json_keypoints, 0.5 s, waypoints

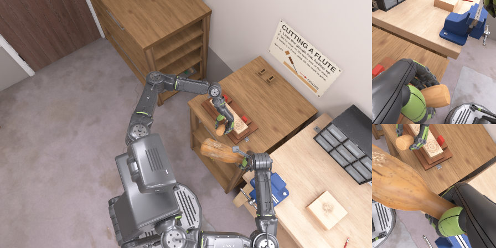R 433 -38 1067, -39 -14 -91, 68 62 -39, 0, tips 15 47 121, 22 49 125, 5 43 122, -13 47 122, -27 47 108. L 449 191 983, -50 -44 -75, -80 57 20, 29, tips -6 -23 121, 21 -65 125, 5 -69 125, -12 -71 122, -27 -70 109. Base. Camera 95 -264 2278, 14 39 -91, 93 -38 -2
{"right": {"points": [480.2, -20.5, 1175.6, 426.5, -43.9, 1070.4, 440.0, -31.4, 1062.6], "thumb": [14.8, 46.6, 120.6], "index": [21.8, 48.7, 125.0], "middle": [4.8, 42.8, 121.6], "ring": [-12.8, 46.6, 121.7], "little": [-26.9, 46.5, 108.1]}, "left": {"points": [508.5, 243.6, 1072.3, 429.0, 205.3, 987.3, 468.1, 177.1, 977.7], "thumb": [-5.9, -22.5, 121.0], "index": [21.0, -64.6, 124.6], "middle": [5.3, -68.6, 125.1], "ring": [-12.3, -71.1, 122.3], "little": [-26.9, -70.2, 109.5]}, "base": [0.0, 0.0, 0.000]}

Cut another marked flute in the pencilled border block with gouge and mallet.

{"right": {"points": [506.0, -18.0, 1185.2, 450.9, -44.5, 1081.4, 462.6, -30.3, 1073.5], "thumb": [22.8, 84.1, 95.0], "index": [16.8, 17.5, 105.4], "middle": [5.3, 35.6, 117.4], "little": [-26.7, 46.6, 108.1]}, "left": {"points": [503.4, 246.4, 1072.7, 429.8, 203.6, 986.5, 456.9, 184.1, 979.8], "thumb": [3.6, -57.5, 110.3], "index": [21.0, -50.5, 119.5], "middle": [5.2, -58.1, 121.3], "ring": [-11.9, -64.6, 120.9], "little": [-26.2, -65.9, 109.1]}, "base": [0.0, 0.1, 0.000]}
